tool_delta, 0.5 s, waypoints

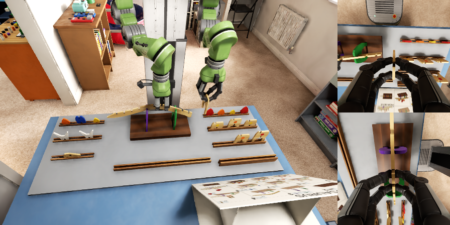R -12 544 533, 1 100 0, -11 0 99, 0, tips 18 -8 145, 18 7 145, -18 8 145, -18 -8 145. L 179 497 556, 0 100 0, 99 0 11, 0, tips 18 8 145, 18 -8 146, -18 -7 146, -18 8 146. Base. Camera 698, 3 74 68, 100 -4 0

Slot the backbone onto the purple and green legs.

R501500507500496500500t500524486i500465477m500466477r500535477 L500500500t500477487i501535476m501537474r501464475 B500500500
